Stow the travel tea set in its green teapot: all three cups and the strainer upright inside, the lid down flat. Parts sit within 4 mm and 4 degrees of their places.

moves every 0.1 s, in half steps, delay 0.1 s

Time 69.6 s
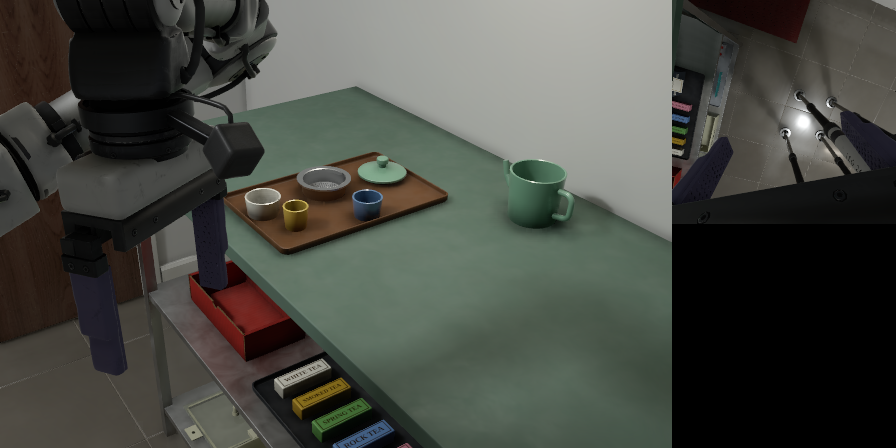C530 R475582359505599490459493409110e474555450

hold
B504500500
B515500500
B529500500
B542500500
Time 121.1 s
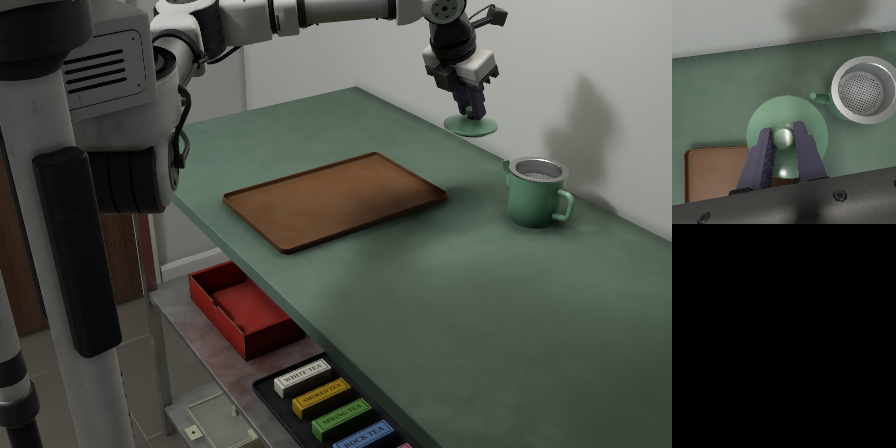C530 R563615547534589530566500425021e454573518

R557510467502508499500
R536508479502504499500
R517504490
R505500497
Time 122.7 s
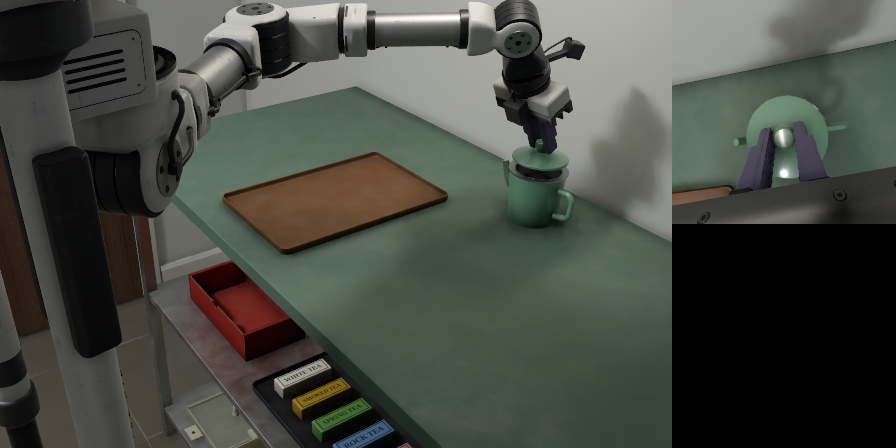C530 R587624533536589528561500421021e476576515

R500520500
R500516500
R500510500
hold
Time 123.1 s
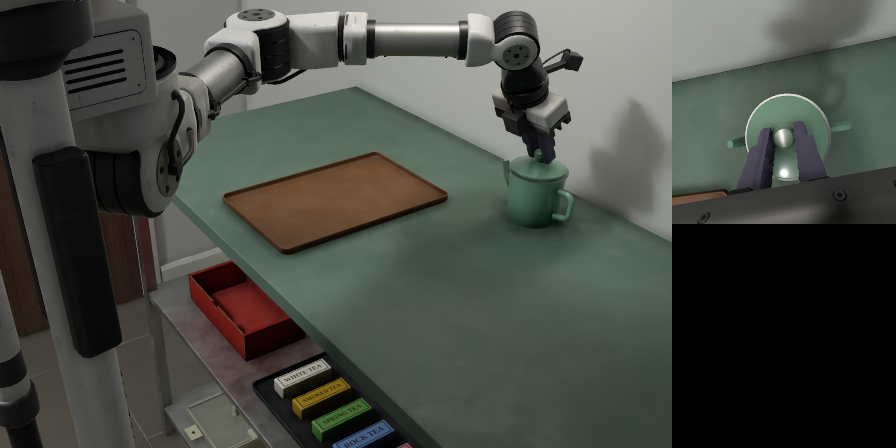C530 R587628533536589528561500420021e476579515

hold
R500502500500502500519
hold
hold
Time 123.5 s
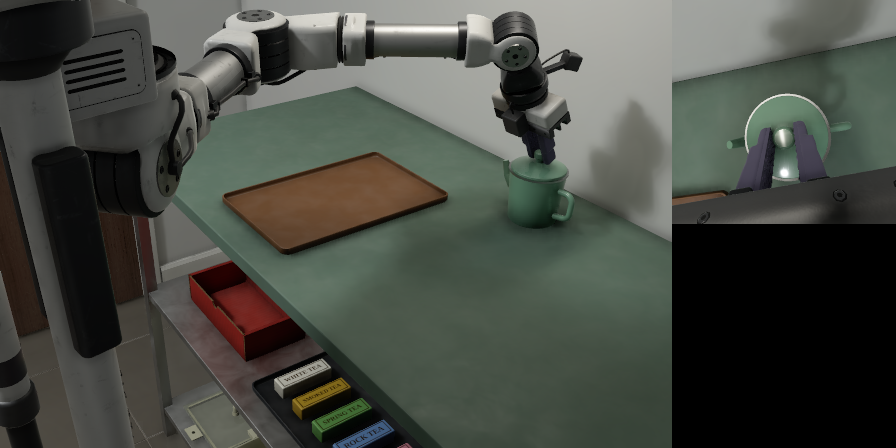C530 R587628533537589528560500420021e476579515

hold
R500500500
hold
hold
hold
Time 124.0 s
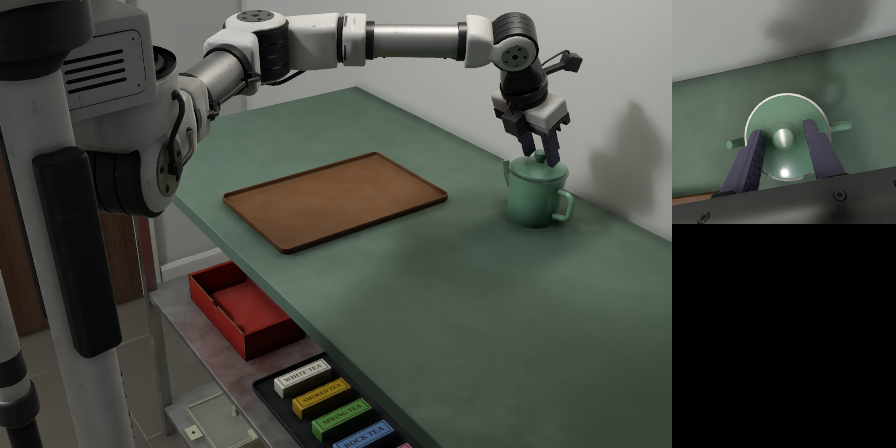C530 R587628533537589528560500420040e476579515

R492482495
R485462490
R475438482
R470420476498498501530
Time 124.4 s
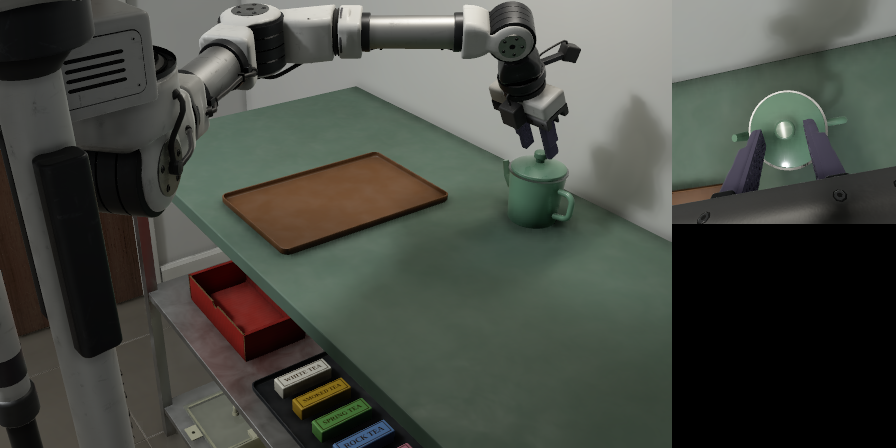C530 R585622532537589528560500420040e474577515

R467410475
R471414478
R478436483
R487460489
